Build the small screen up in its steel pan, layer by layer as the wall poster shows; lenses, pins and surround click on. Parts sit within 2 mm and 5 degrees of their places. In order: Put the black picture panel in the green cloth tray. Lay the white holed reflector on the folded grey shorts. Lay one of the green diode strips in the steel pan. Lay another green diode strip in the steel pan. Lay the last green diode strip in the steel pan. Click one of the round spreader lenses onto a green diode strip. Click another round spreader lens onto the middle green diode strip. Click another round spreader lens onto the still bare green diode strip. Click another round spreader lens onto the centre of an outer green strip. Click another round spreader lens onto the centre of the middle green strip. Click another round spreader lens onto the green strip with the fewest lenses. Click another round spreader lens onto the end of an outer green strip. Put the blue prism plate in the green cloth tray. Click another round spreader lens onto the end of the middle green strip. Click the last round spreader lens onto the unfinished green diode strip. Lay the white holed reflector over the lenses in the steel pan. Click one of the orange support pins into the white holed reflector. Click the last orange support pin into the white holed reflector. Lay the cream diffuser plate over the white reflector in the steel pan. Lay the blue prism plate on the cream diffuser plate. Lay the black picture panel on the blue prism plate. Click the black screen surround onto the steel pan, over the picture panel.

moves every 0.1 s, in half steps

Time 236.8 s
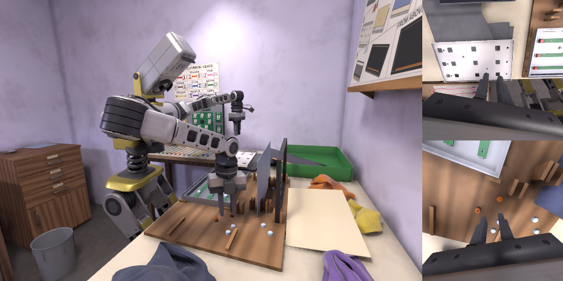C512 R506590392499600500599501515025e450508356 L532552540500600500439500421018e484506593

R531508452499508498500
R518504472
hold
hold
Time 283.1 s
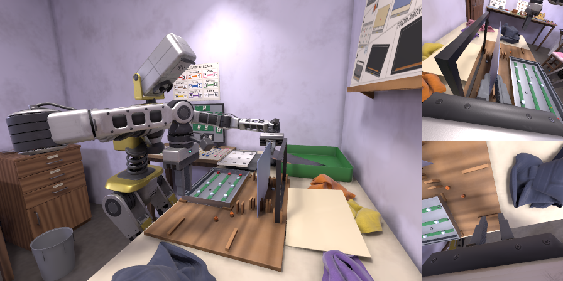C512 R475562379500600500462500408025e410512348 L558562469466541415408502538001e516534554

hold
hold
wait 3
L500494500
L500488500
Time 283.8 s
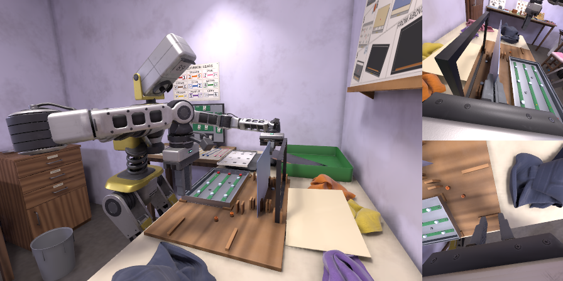C512 R475562379500600500462500408025e410512348 L558561469466541416408502538001e516534554

L500472500
L500456500
R500500500 L501446502
L500444500
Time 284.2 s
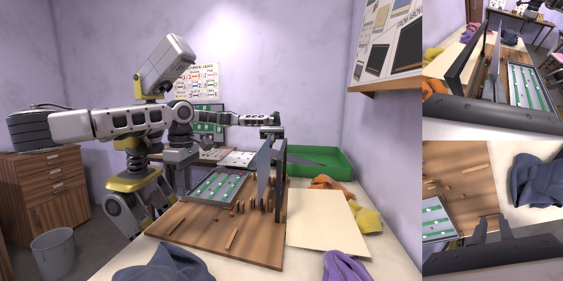C512 R475562379500600500462500408025e410512348 L558552469466542416408502538001e516531555

L498452501
L498466501e501482506
L500482500
hold
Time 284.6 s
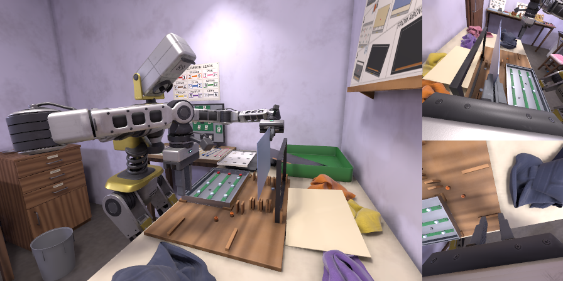C512 R475562379500600500462500408025e410512348 L558546469466541415408502538001e517527556

hold
L491494510499498498500
L480486524501494493500
L466476543507490486500
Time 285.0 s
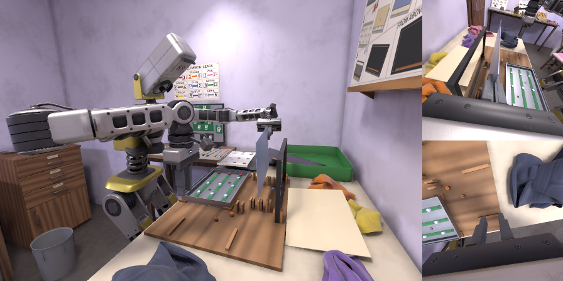C512 R475562379500600500462500408025e410512348 L555544472470544415407505535001e515527560

L458466558512486482500
L455460572513484479500
L456456580514482477500
L462458584514482477500
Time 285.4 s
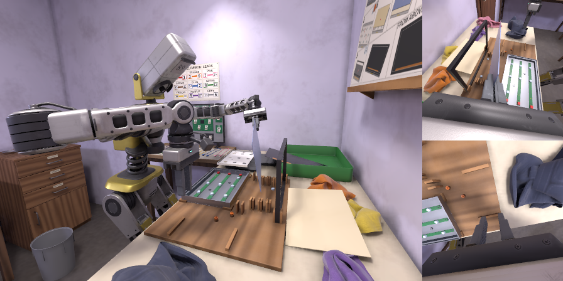C512 R475562379500600500462500408025e410512348 L546536488490557418405518524001e502521580

L468458586514482477500
L476464589516482476500
L483466590515482474500
L491470589515482474500
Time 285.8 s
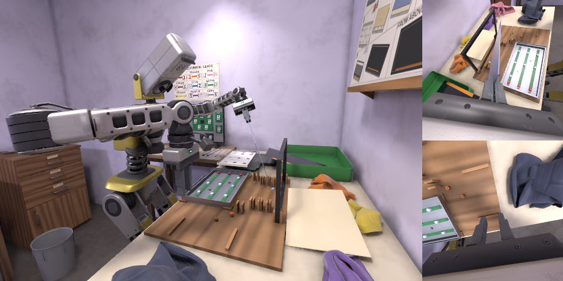C512 R475562379500600500462500408025e410512348 L541528507514566426407534513001e486517593

L497474589516482476500
L506480589516482476500
L512484588515482474500
L519490588515482474500
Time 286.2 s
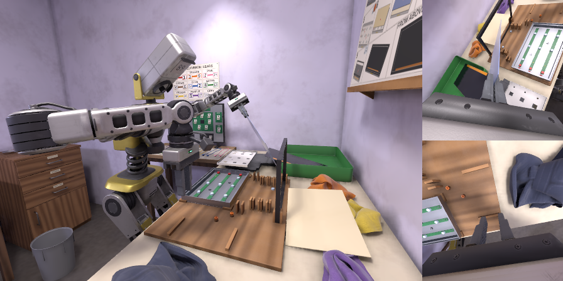C512 R475562379500600500462500408025e410512348 L543524526536569438414550506001e472516599

L523496584515482474500
L531504580515482474500e454506514
L537510580515482474500e461508510
L542516576515480474500e464506507
